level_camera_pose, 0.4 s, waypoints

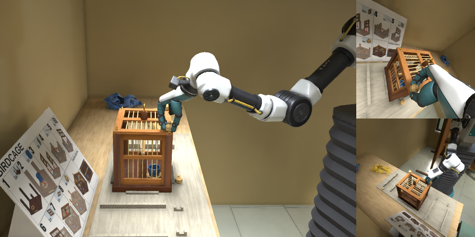R -8 379 960, 0 100 1, -75 -1 66, 15, tips 13 31 124, 24 60 125, 7 63 125, -10 43 56, -22 42 51. Base. Camera 621, 2 34 94, 100 -5 0
R498595490500600501425499566015t500500500i500500500m500500500r500500500l500500500 B500500500

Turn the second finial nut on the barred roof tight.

R498595490500600500425500566022t500496500i501505500m500504500
